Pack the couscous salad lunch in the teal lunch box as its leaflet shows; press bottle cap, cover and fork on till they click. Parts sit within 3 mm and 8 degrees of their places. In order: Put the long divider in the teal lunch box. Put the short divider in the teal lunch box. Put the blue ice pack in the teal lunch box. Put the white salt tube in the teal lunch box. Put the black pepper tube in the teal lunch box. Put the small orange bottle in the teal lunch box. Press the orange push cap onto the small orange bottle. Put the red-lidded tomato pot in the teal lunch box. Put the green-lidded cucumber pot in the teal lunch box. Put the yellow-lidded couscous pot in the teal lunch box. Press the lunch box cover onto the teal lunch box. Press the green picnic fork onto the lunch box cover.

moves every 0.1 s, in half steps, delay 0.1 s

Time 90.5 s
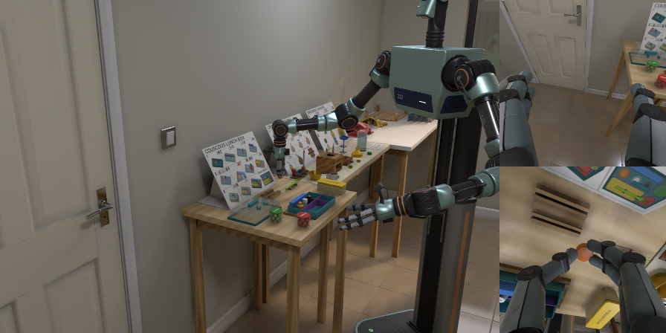C518 R534681784502600505513494599012t500485645i512513647m488516646e612611787 L578649584410532530533504594126t500575645i512426647m488426647e703613597

hold
R500498500
hold
hold
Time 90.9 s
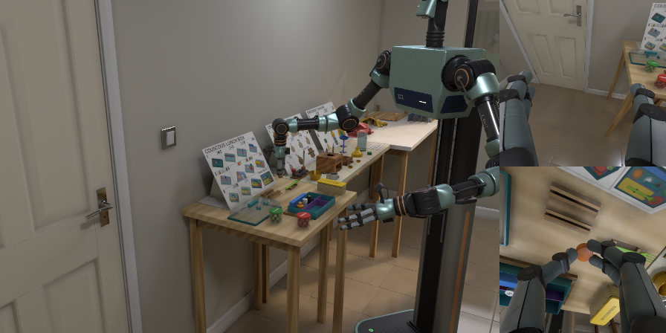C518 R534679780502600505511495599012t500485645i512513647m488516646e612612786 L578648584410532530533504594126t500575645i512426647m488426647e703613597

B501507497
B503519491
B505533484
B506544479
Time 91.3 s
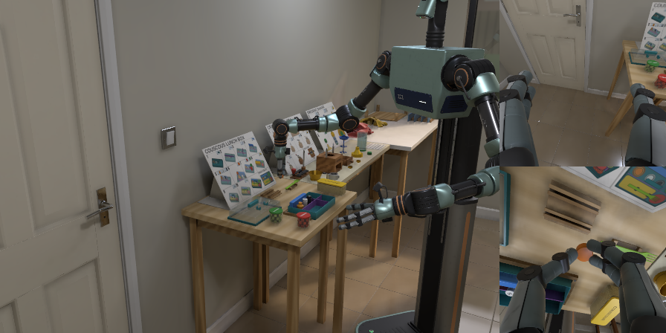C518 R535680780502600504513496599012t500485645i512513647m488516646e613612783 L577648584411532531534504594126t500575645i512426647m488426647e702613594

B508555475
B509561472
R503496498t500524488m500479491 B510563470
B510561470
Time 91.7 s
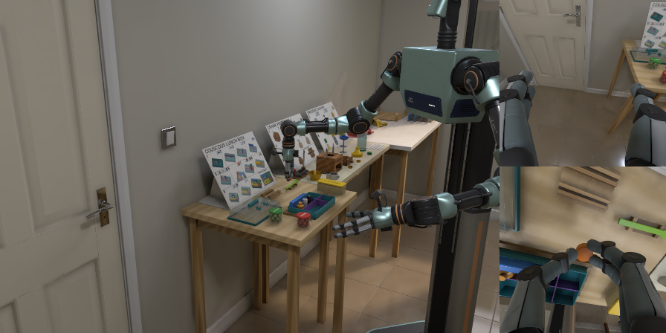C518 R545679767502600505519495598012t500485645i512513647m488516646e623612766 L573648568413532537541504591126t500575645i512426647m488426647e698613571

B509556473
B507549477
B506539482
B504527487
